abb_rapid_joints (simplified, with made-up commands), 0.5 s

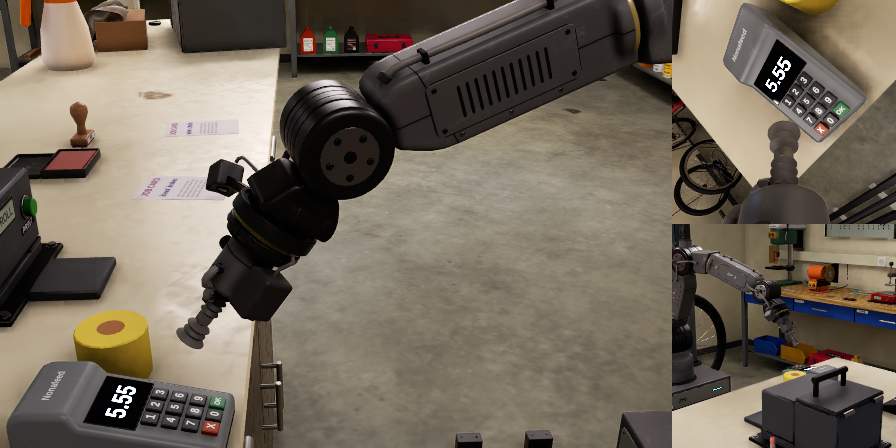R joints 4 16 16 94 -10 34 -116, 639 84 99, 60 8 -80, -58 -64 -50, 40. Torso joints 493. Camera 545 610 425, -4 -92 -40, -100 5 -1
MoveAbsJ [4.5,16.4,15.6,93.9,-9.7,33.5,-116.0], v10, fine, tool0;
g_MoveTo 40.0;
Set_torso [493.0];

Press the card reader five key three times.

MoveAbsJ [5.5,13.0,16.5,93.3,-8.0,37.4,-117.3], v80, fine, tool0;
